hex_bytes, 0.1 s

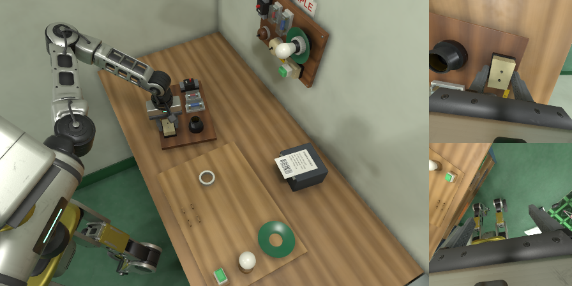R -153 602 -12, 0 100 0, -22 0 -98, 110. L -175 886 693, 0 100 0, -98 1 -22, 47. Base. Camera 933, -1 82 57, 100 1 0

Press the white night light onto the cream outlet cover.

80080080080080080000080B8047EF800800800812800800800
